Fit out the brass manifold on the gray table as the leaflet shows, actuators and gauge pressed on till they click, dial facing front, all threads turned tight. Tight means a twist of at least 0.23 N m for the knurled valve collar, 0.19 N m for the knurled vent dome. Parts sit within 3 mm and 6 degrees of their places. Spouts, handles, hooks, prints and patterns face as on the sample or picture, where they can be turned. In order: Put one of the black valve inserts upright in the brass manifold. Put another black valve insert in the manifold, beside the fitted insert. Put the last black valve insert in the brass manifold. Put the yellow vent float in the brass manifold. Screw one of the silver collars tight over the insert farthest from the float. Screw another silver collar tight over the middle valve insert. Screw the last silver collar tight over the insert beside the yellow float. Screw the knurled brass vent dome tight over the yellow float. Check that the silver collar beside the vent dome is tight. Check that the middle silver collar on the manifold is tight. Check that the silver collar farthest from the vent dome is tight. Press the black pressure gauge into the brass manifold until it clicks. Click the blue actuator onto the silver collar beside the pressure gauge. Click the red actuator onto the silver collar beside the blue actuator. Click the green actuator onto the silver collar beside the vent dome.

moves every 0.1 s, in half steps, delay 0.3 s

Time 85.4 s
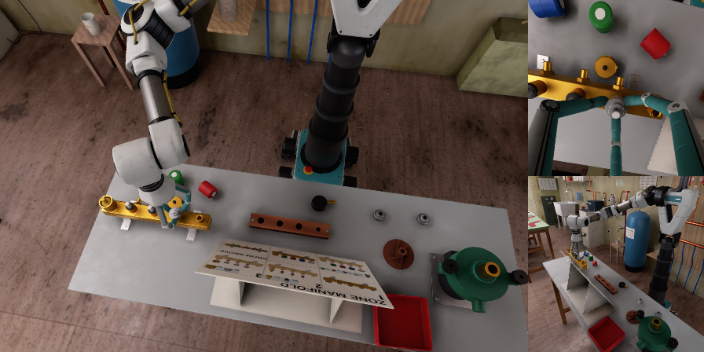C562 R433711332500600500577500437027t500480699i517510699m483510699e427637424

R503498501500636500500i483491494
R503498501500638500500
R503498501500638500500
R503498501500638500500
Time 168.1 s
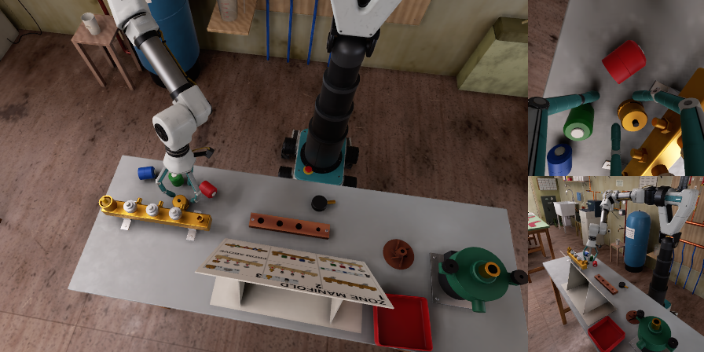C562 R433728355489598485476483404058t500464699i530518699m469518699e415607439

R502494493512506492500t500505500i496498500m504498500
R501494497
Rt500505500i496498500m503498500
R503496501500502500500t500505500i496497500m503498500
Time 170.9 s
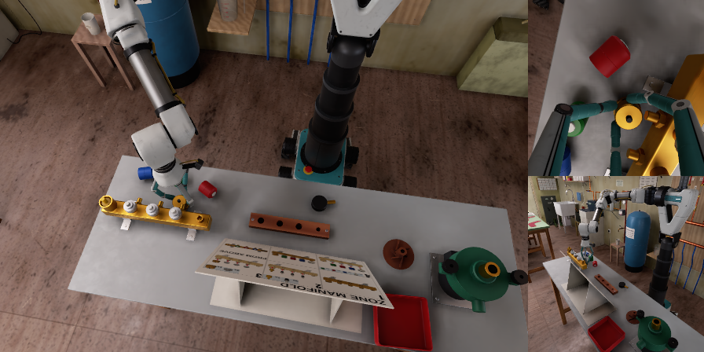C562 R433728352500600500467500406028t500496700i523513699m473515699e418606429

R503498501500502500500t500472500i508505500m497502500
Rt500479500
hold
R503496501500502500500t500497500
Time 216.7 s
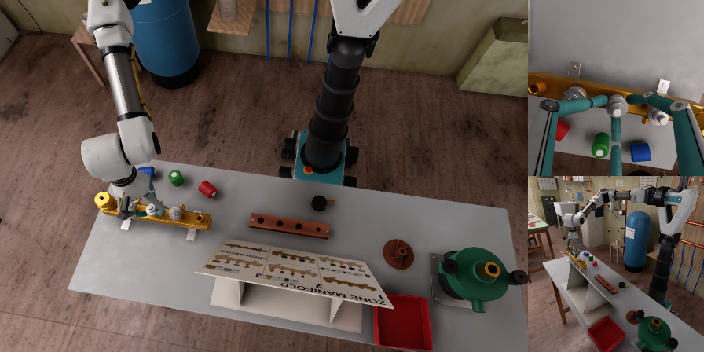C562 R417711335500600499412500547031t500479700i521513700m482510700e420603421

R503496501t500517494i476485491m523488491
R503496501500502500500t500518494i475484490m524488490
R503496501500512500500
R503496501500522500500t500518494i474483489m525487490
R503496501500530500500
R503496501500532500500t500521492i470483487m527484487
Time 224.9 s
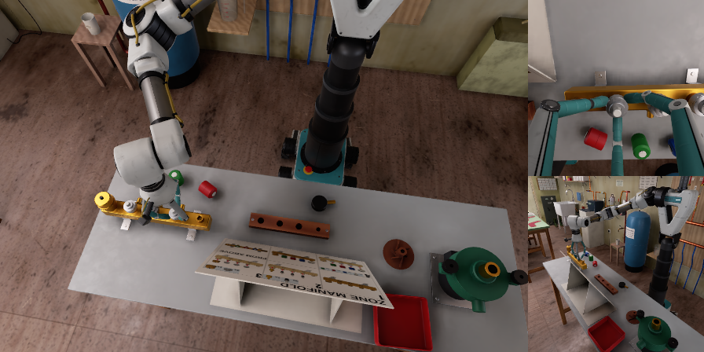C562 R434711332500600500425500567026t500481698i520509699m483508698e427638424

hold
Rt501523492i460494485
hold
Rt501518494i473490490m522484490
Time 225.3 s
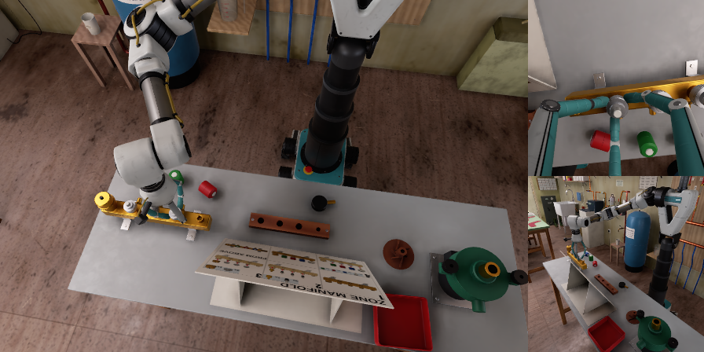C562 R434711332500600500432500573026t500482698i520508699m483508698e427638424

R499496504t500506498i489498497m508494497
R499496503t500499500i500501500m499500500
R498496501500504500500t500499500i500502500m498501500
Rt500499500i501502500m498501500
R501496502t500499500i502502500m498501500
R501494502500502500500t500496500i504503500m495503500
R503488501t500494500i502504500m496504500
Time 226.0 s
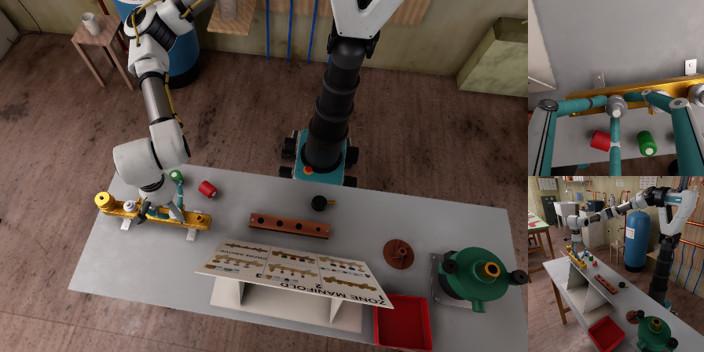C562 R433711332500600500433500574031t500479699i522508699m481509699e427638424

R503478501t500494501
R503460501t500497501i500503501m499502501
R503446503
R503444503
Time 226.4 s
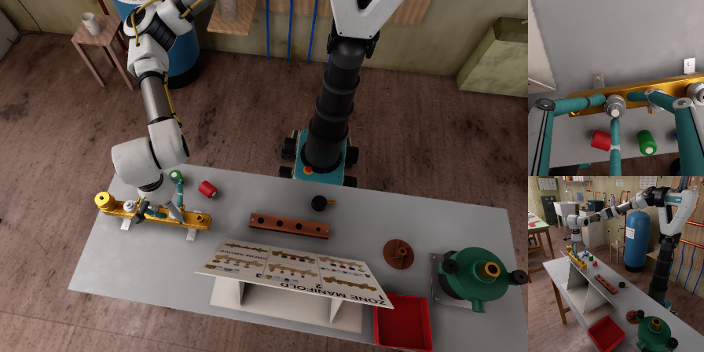C562 R433710332500600500434500575041t500473699i525512699m476513699e427638424

R503454503
R503472501
hold
hold
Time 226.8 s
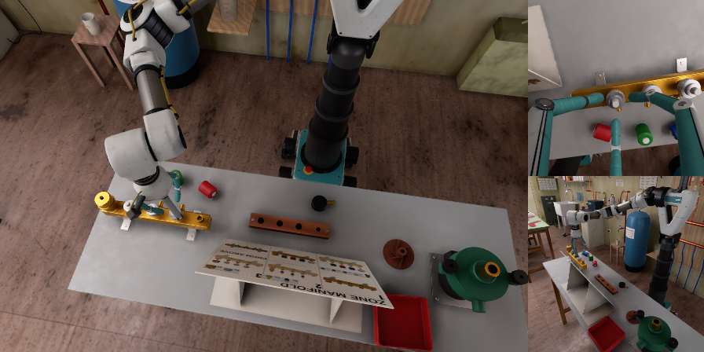C562 R433701332500600500434500575044t500471700i525514700m476514700e426635424

hold
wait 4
R508496504499498503500
R515496508495494504500
R528494514491486505500
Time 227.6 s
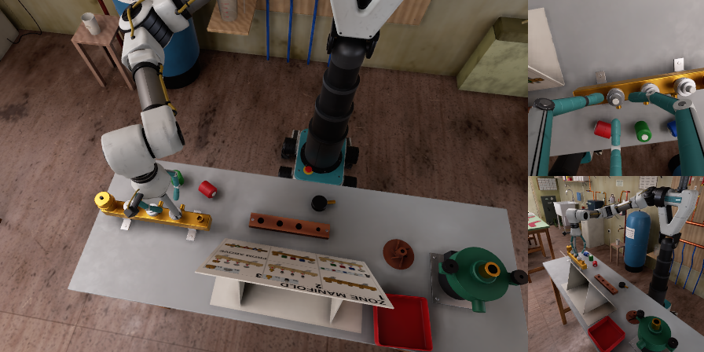C562 R433700332500600500434500575044t500471700i525514700m476514700e426635424

R540492518485478507500
R554490524482472510500
R564490529479466513500
R574492532480464515500e481486552
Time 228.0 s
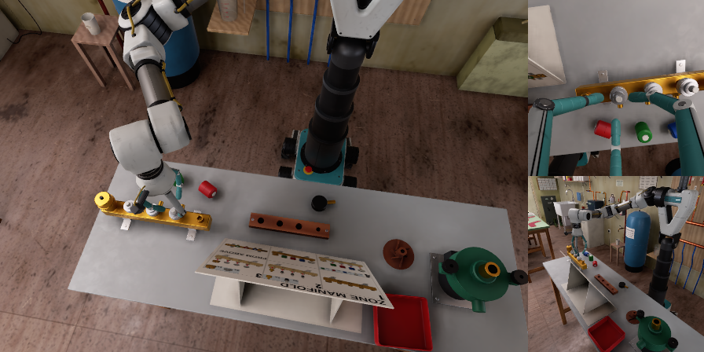C562 R436700333498600496429502570044t500471700i525514700m476514700e424634427

R576492534480462517500t500498500i502501500m498502500
R576496534480460517500t500493500i506504500m493504500
R577500536482458516500t500493500
R578506538484458516500
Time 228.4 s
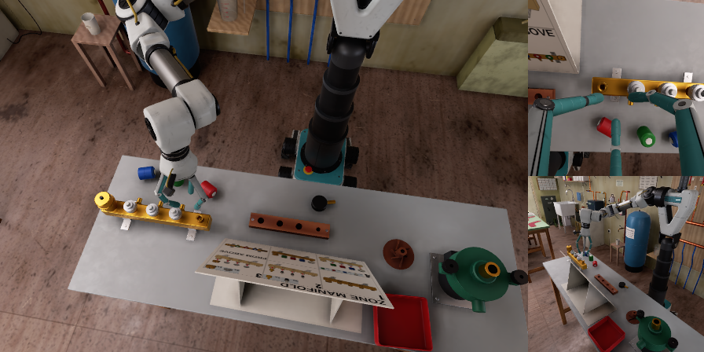C562 R446699337492598484417502556044t500471700i525514700m476514700e422633434

R578510539489458516500
R581514541489458516500
R580516539490458516500
R582518538492456515500
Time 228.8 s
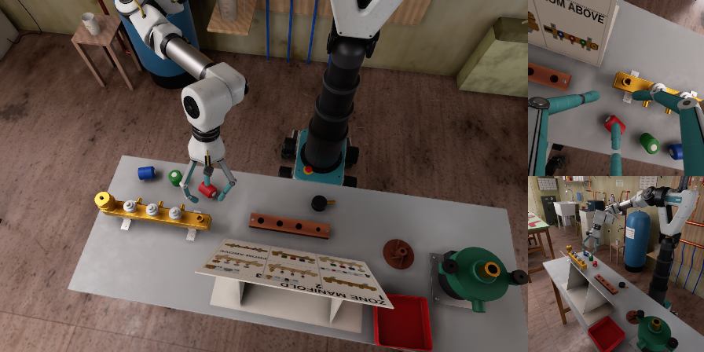C562 R458699342487595471406498533058t500464700i531518700m469518700e421633441

R583518534494456515500
R585518527496456514500e511524494
R585520522500456513500
R587518515502454512500
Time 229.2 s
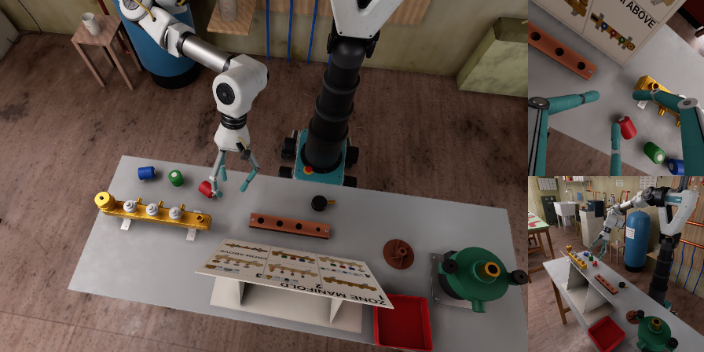C562 R472702348487592462401489508059t500464700i531518700m469518700e422636443

R589520513506454511500
R587518507507454508500
R584518500511456507500
R582516492515456506500
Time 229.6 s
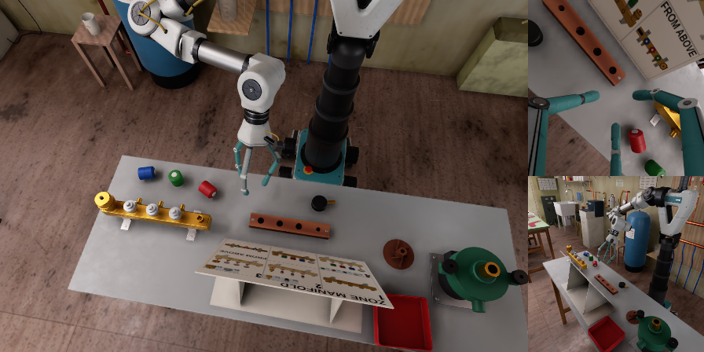C562 R487706351491591459404482481059t500464700i531518700m469518700e425642440

R580518486518456504500e529516436
R578516483520456502500
R576518481521458501500
R577518483521458499500
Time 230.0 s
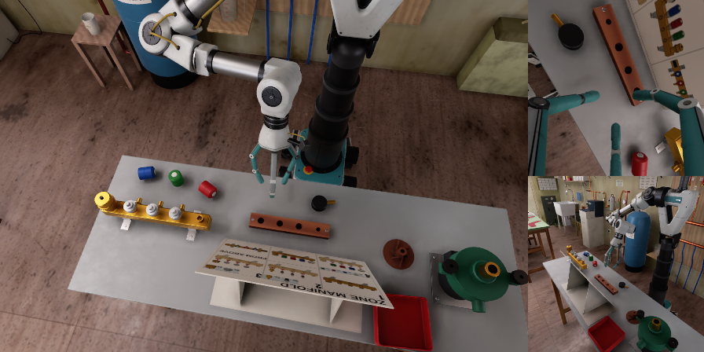C562 R502709351497593464413480455059t500464700i531518700m469518700e431649432

R575518484523458499500
R575518486523458499500
R573518486523458499500
R570522488521460499500
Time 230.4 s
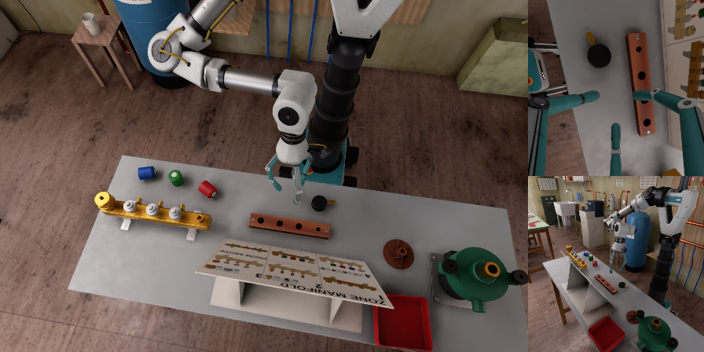C562 R516713349504597476428486432059t500464700i531518700m469518700e437652419

R564524489520464498500
R554526493516470499500e537500454
R542526494512478498500
R527522498508486497500
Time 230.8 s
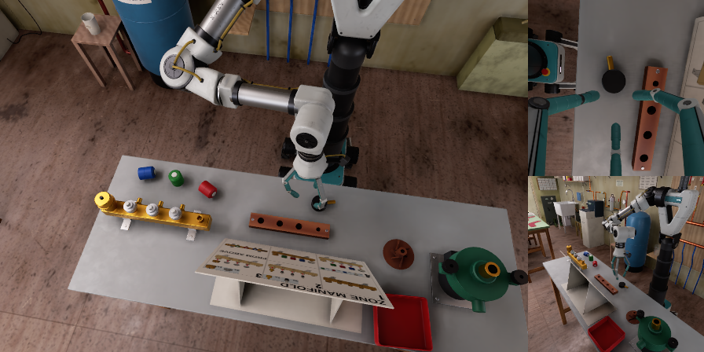C562 R528717347509599491447497415059t500464700i531518700m469518700e446654407

R513518500
hold
R503504501
hold
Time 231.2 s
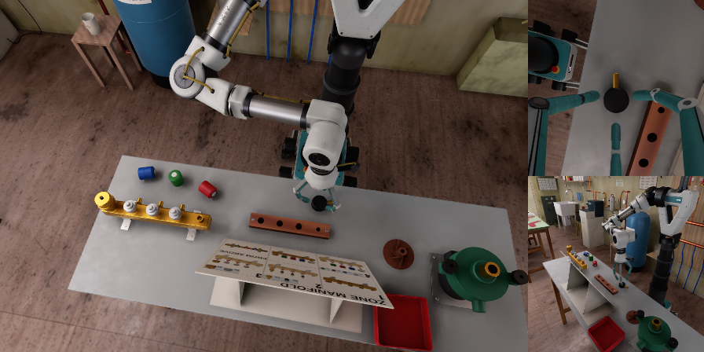C562 R535722346511599500459505409059t500464700i531518700m469518700e453654400

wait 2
R503504501
R503514501501500502500
R504526501
R504532501t500503500i497498500m503499500
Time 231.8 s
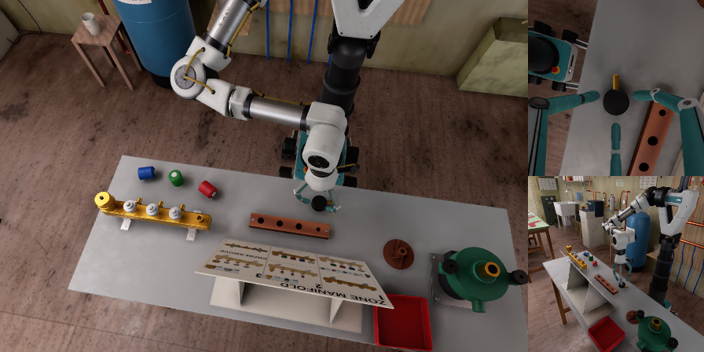C562 R535723346511599500459505409059t500464700i531518700m469518700e453655400

R504530501t500505500i495497500m505497500
R503520503t500505500
R503510503t500505500i495497500m505497500
Rt500505500i495497500m505497500
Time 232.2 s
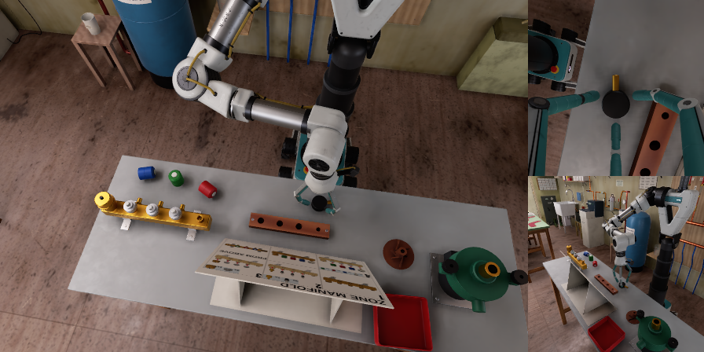C562 R535727346510599501459505409058t500465700i531518700m469518700e454656400

R503500501t500505500i495497500m505497500
R503498501500502500500t500501500i498499500m501499500
Rt500511497i485491495m515492495
Rt500523492i471483488m529484488
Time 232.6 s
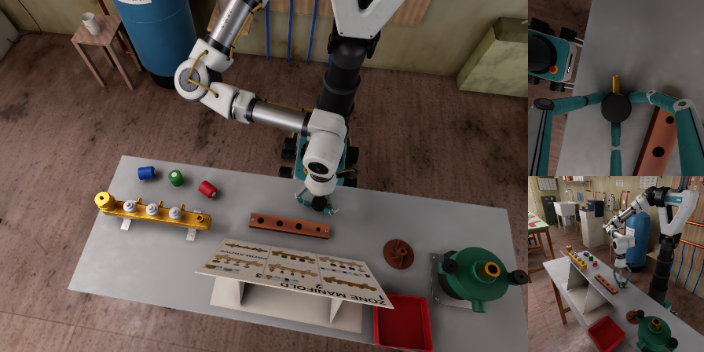C562 R535730347510599501459505409044t500472700i525514700m475514700e455657401

Rt500531488i461478482m539478482
Rt500530489m538478483
Rt500528490i461477482
Rt500527491
